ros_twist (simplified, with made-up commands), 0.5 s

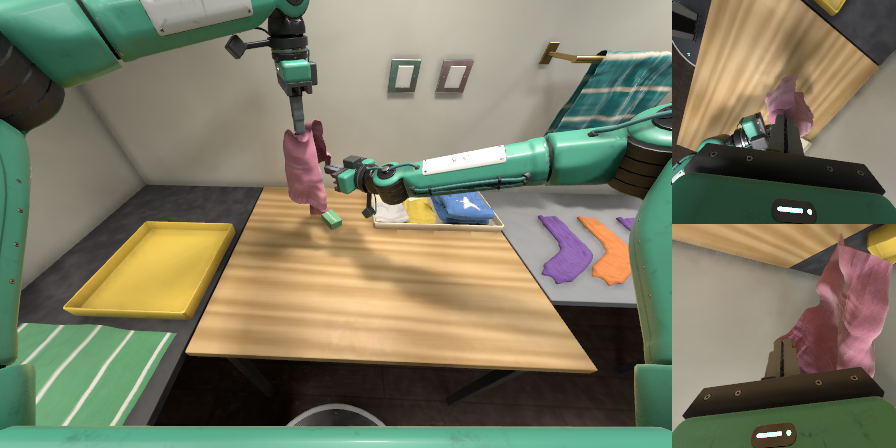R 703 18 1013, 70 67 -22, -70 71 -5, 2. L 642 81 1153, 0 -2 -100, 94 33 0, 2. Base. Head 0 43. Camera 139 0 1334, 73 0 -69, 0 -100 0

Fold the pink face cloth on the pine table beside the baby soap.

right_twist: {linear: {x: -0.014, y: -0.060, z: -0.007}, angular: {x: -0.35, y: 0.17, z: 0.22}}
right_gripper: {position: 0.005}
left_twist: {linear: {x: -0.006, y: -0.003, z: -0.039}, angular: {x: -0.06, y: -0.02, z: -0.11}}
left_gripper: {position: 0.001}
cmd_vel: {linear: {x: 0.000, y: 0.000}, angular: {z: 0.000}}
head: {pan: 0.00, tilt: 0.00}
